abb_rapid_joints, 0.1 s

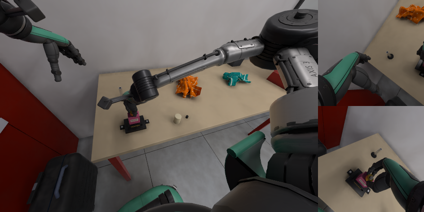R joints 123 46 -119 130 57 -64 87, 448 -86 100, -1 0 -100, 99 13 -1, 16, tips 13 31 124, 24 60 125, 6 64 126, -10 43 56, -22 41 51. L joints 99 37 -70 90 79 -75 18, 586 76 257, 0 0 -100, -82 57 0, 96, tips 15 12 123, 21 -106 124, 4 -106 125, -13 -107 122, -28 -104 102. Torso joints 226. Camera 140 -38 457, 60 -34 -72, -44 -90 6
T_ROB_R: MoveAbsJ [122.8,45.8,-119.4,130.2,57.0,-63.8,87.1], vmax, fine, tool0;
T_ROB_R: g_MoveTo 16.2;
T_ROB_R: Set_thumb [12.7,30.7,124.0];
T_ROB_R: Set_index [24.4,60.2,125.1];
T_ROB_R: Set_middle [5.5,63.6,125.7];
T_ROB_R: Set_ring [-9.9,43.0,56.2];
T_ROB_R: Set_little [-21.7,41.4,51.2];
T_ROB_L: MoveAbsJ [99.4,37.3,-70.3,90.4,79.4,-75.2,17.8], vmax, fine, tool0;
T_ROB_L: g_MoveTo 96.0;
T_ROB_L: Set_thumb [15.1,12.0,123.1];
T_ROB_L: Set_index [21.1,-105.7,124.2];
T_ROB_L: Set_middle [4.0,-106.2,125.3];
T_ROB_L: Set_ring [-12.5,-106.9,121.6];
T_ROB_L: Set_little [-28.1,-104.4,102.2];
Set_torso [226.4];

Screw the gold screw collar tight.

T_ROB_R: MoveAbsJ [122.8,45.6,-119.3,130.2,57.1,-64.1,87.4], vmax, fine, tool0;
T_ROB_R: g_MoveTo 0.0;
T_ROB_R: Set_thumb [23.5,62.7,109.0];
T_ROB_R: Set_index [20.9,43.8,118.4];
T_ROB_R: Set_middle [5.1,45.5,117.6];
T_ROB_R: Set_ring [-10.1,42.9,55.9];
T_ROB_R: Set_little [-21.1,40.5,52.0];
